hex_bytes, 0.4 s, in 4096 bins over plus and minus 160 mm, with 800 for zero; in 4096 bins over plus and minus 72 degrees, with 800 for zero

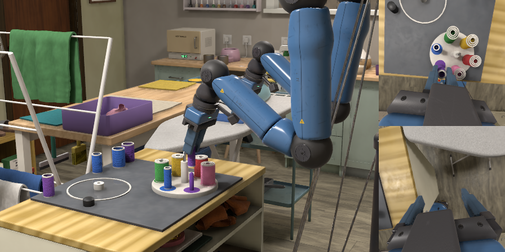R 177 461 2036, -30 94 18, 51 0 86, 94. L 0 458 1576, -28 94 19, 57 0 82, 21. Base. Camera 604, 0 24 97, 100 1 0

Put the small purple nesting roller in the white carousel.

80080080080080080000073E800A26800800800CF5800800800
